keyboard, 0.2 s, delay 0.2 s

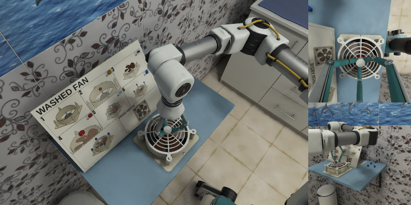R 61 740 337, 0 100 0, 32 0 -95, 23, tips 0 -16 199, 18 11 199, -15 9 199. Base. Camera 829, 2 85 52, 100 -2 0

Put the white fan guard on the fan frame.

> f1 x14 thumb 0 -4 2 index 6 4 3 middle -5 3 2
